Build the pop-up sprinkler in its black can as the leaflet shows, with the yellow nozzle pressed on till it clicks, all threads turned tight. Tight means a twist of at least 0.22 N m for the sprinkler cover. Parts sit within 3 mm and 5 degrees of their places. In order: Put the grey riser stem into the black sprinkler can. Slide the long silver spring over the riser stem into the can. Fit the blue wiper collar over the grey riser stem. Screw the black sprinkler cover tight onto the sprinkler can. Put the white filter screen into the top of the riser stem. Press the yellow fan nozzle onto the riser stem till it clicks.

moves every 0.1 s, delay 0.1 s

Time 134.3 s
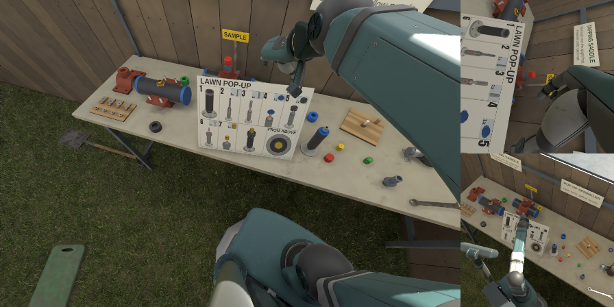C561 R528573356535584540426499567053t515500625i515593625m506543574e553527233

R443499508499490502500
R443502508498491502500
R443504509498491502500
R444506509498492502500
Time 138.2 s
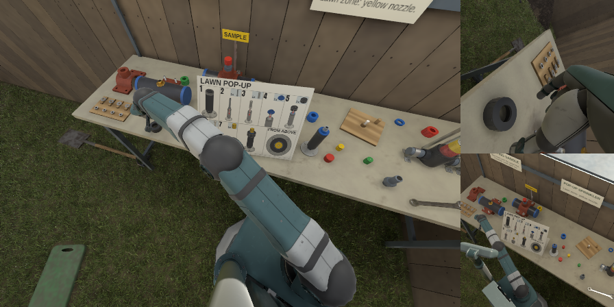C561 R410645376511592538404499528053t515500625i515593625m506543574e495580291

R500514500
R500504500
hold
hold
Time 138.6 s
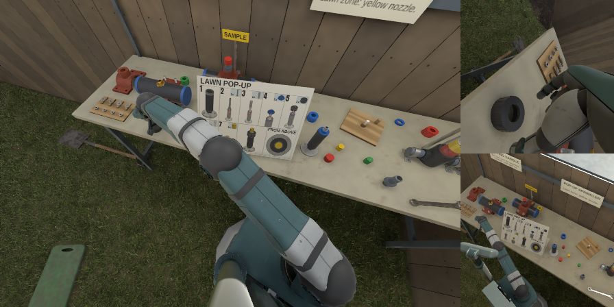C561 R410649376511592538404499528053t515500625i515593625m506543574e495581291

hold
hold
R499506499t500503500i500495500
R497513499
R497518500t500503500i500495500
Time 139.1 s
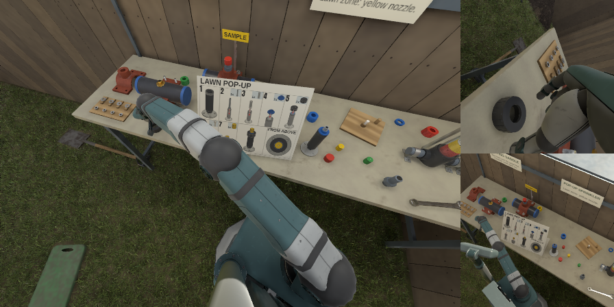C561 R409652376511592538404500528049t515502625i515589625m506543574e494582291

R497517500500499500500t500503500i500495500
R498515500t500503500i500495500
R499512500t500503500i500495500
R500508500500500500500t500503500i500495500
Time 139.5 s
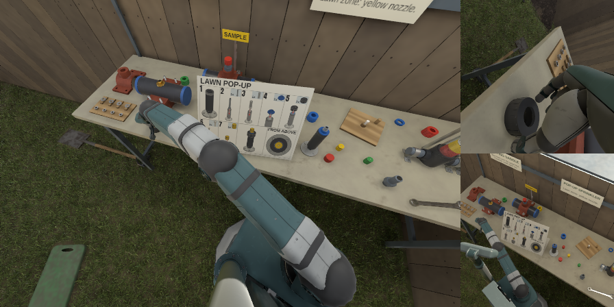C561 R408658376511592538404500527043t515505625i515583625m506543574e493586292

Rt500503500i500495500
Rt500503500i500495500
R500500500t500503500i500495500
Rt500503500i500495500
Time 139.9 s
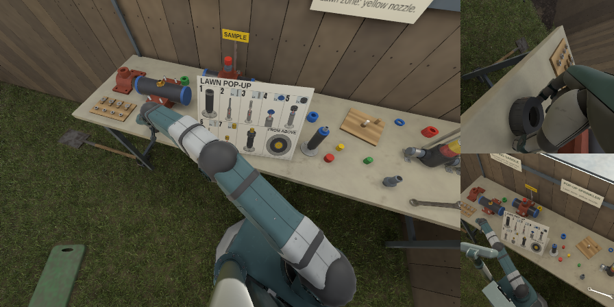C561 R408659376511592538404500527037t515509625i515578625m506543574e493587292

Rt500503500i500495500
Rt500499500i500499500
Rt500506500i500494499m500500499
Rt501512499i501489498m500500497
Rt501517498i502485497
Rm500500497
Rt501517498i502483497m500500497
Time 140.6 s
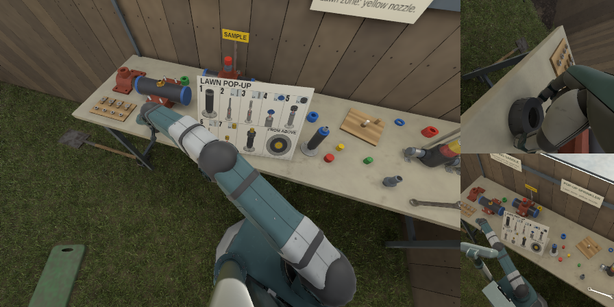C561 R408659376511592538404500527033t515511624i516575625m506544571e493587292

Rm500500497
Rm500500497
Rm500500497
hold
Rm500500497
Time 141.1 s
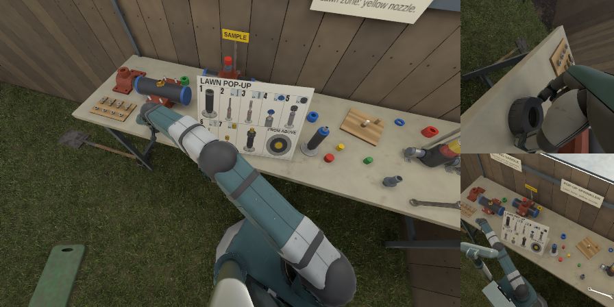C561 R408659376511592538404500527033t515511624i516574625m506544566e493587292

R500498500
R500489500
R501477499m500501498
R505464499
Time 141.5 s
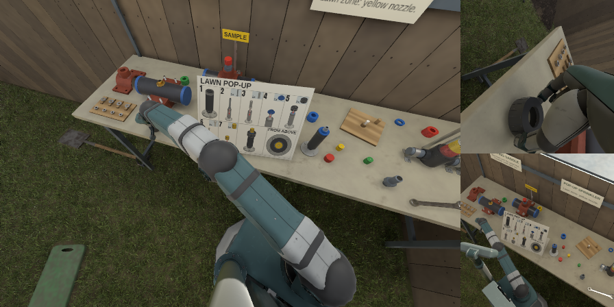C561 R408655376511592538404500527033t515511624i516574625m506544564e494585292

R509456498500501500500
R515451497
R522450497500502500500
R529453496499503500500
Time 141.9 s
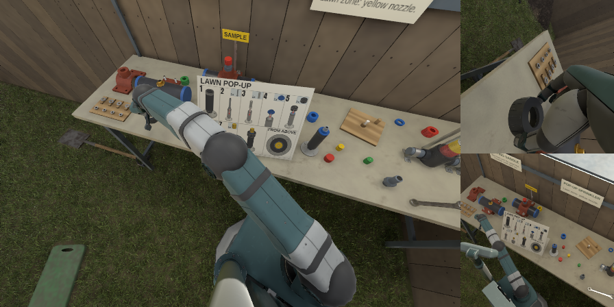C561 R414635375511592539404499529033t515511624i516574625m506545563e499571288

R533457495499503500500
R537460494500503499500
R541462494500504499500
R543466494499504500500
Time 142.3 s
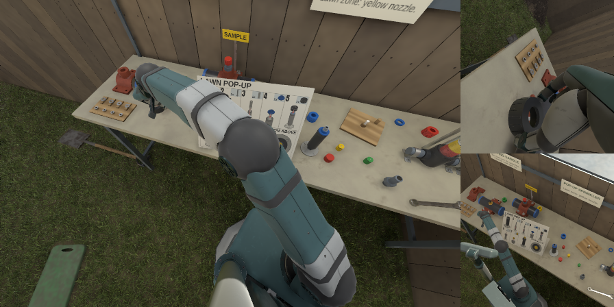C561 R429618372513592538406500533033t515511624i516574625m506545563e510554282

R545469494499505500500
R547472493500505500500
R549473493500505500500
R550476493499506499500
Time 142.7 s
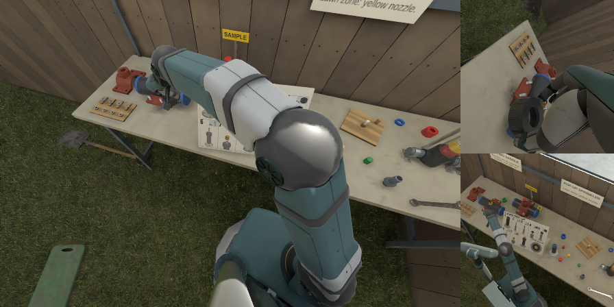C561 R449605369515592537408499540033t515511624i516574625m506545563e523541273

R551478494499506499500
R552480494499507499500
R553481494500507500500
R553483494500508500500
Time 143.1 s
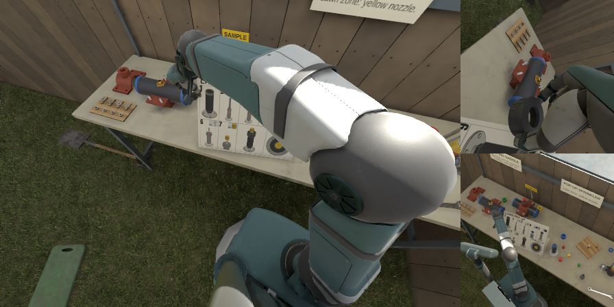C561 R470597366519592535413499549033t515511624i516574625m506545563e535533263

R554484494499508499500
R554486493499508499500
R555488493500509500500
R556489493500510500500
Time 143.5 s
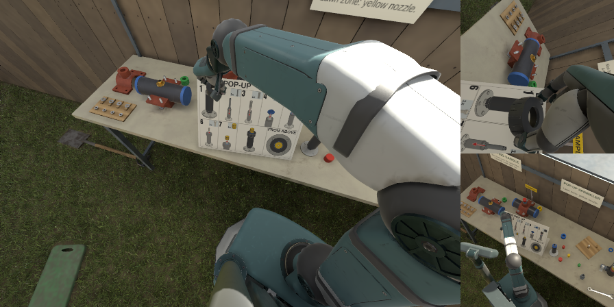C561 R492591362523592533419499559033t515511624i516574625m506545563e544529252

R556490494499510499500
R556492494499510499500
R556493494500511499500
R557495493500511500500
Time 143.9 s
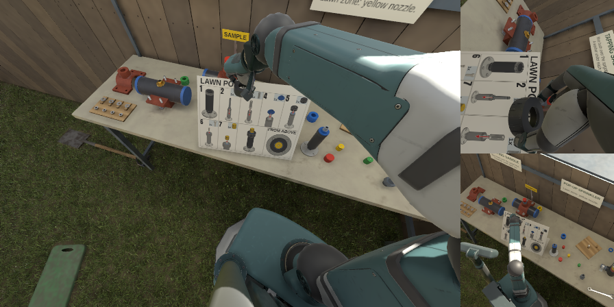C561 R515587359527592529429499570033t515511624i516574625m506545563e550527242

R557497494500512500500
R557498494500512499500
R558500494499512499500
R558502494499513499500
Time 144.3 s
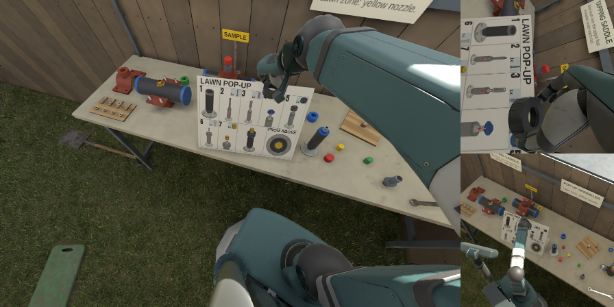C561 R538587355532592523442499581033t515511624i516574625m506545563e552527234

R558504494500514500500
R557507493500514500500
R558509493500513499500
R557513494500513499500
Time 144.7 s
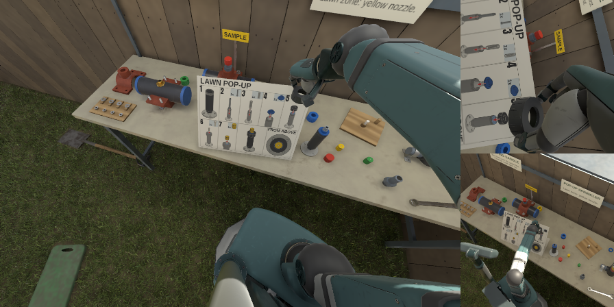C561 R560589352536592517459499591033t515511624i516574625m506545563e552527231

R556517494500513499500
R553524494500513499500
R549529494500512500500
R540535495500509500500
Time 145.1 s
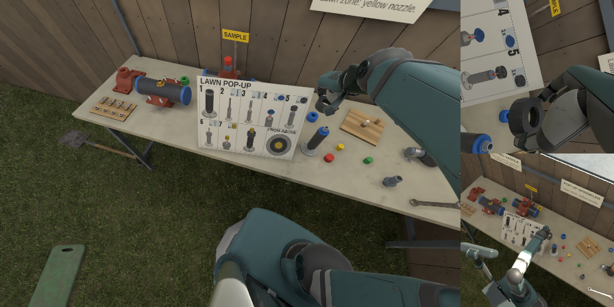C561 R581599349538592510476499597033t515511624i516574625m506545563e551527233

R531538496500507499500
R520533498500504499500
R510525499
R504513499
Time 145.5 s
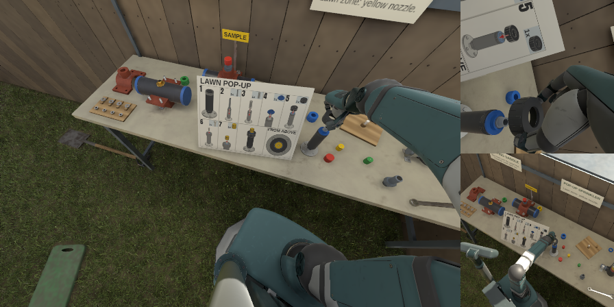C561 R589612348539592507482500598033t515511624i516574625m506545563e553527239

hold
hold
hold
R501505500500501500500
R502510499500502501500
